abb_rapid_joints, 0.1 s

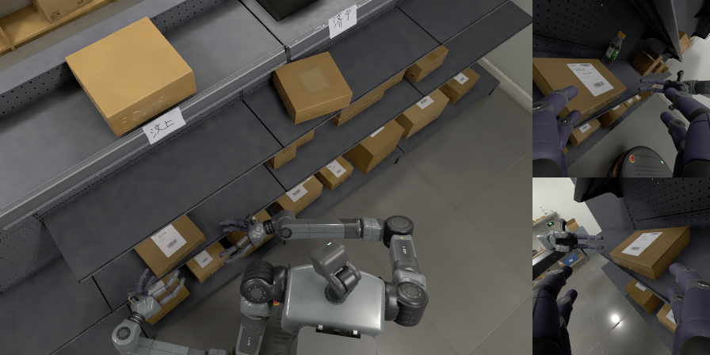R joints 59 8 -97 103 102 -19 70, 294 408 123, -35 89 -29, 88 21 -43, 151, tips 22 -88 176, 22 88 176, -22 87 176, -22 -88 176. L joints -40 -2 87 94 -67 100 -152, 109 613 161, 93 -23 -29, -5 -86 51, 139, tips 22 79 176, 22 -79 176, -22 -79 176, -22 79 176. Torso joints 525. Camera -255 185 1919, 43 5 -90, 14 -99 1
T_ROB_R: MoveAbsJ [58.8,8.3,-97.2,103.3,101.8,-18.8,69.5], vmax, fine, tool0;
T_ROB_R: g_MoveTo 151.3;
T_ROB_R: Set_thumb [22.1,-87.7,175.6];
T_ROB_R: Set_index [22.1,87.5,175.8];
T_ROB_R: Set_middle [-22.1,87.1,176.3];
T_ROB_R: Set_ring [-22.1,-87.7,175.8];
T_ROB_L: MoveAbsJ [-40.3,-2.5,87.3,93.8,-67.4,100.4,-151.9], vmax, fine, tool0;
T_ROB_L: g_MoveTo 138.7;
T_ROB_L: Set_thumb [22.1,79.1,175.8];
T_ROB_L: Set_index [22.1,-78.7,175.9];
T_ROB_L: Set_middle [-22.1,-79.3,175.8];
T_ROB_L: Set_ring [-22.1,79.3,175.8];
Set_torso [525.3];

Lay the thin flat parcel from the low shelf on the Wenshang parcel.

T_ROB_R: MoveAbsJ [57.6,5.5,-97.2,99.6,101.2,-18.5,69.0], vmax, fine, tool0;
T_ROB_R: Set_thumb [22.1,-88.2,175.7];
T_ROB_R: Set_index [22.1,88.0,176.3];
T_ROB_R: Set_middle [-22.1,86.7,176.6];
T_ROB_R: Set_ring [-22.1,-88.0,176.0];
T_ROB_L: MoveAbsJ [-39.6,-1.0,86.1,90.7,-68.4,99.9,-153.7], vmax, fine, tool0;
T_ROB_L: g_MoveTo 139.1;
T_ROB_L: Set_thumb [22.1,79.8,176.1];
T_ROB_L: Set_index [22.1,-79.0,175.4];
T_ROB_L: Set_middle [-22.1,-79.6,175.6];
T_ROB_L: Set_ring [-22.1,79.5,175.6];
